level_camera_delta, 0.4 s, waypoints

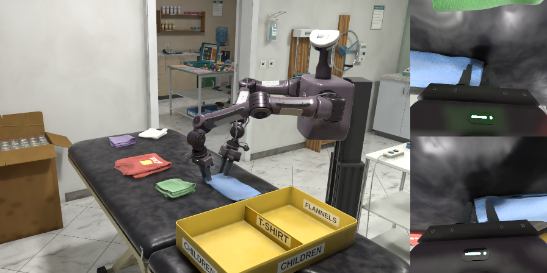R 100 719 1659, -32 92 -23, 58 0 -81, 31. L 18 718 1600, 24 96 17, -58 0 81, 30. Base. Camera 1576, 0 31 95, 100 -2 0

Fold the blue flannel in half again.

R499504502491500493500 L498503502491500494501 B500500500
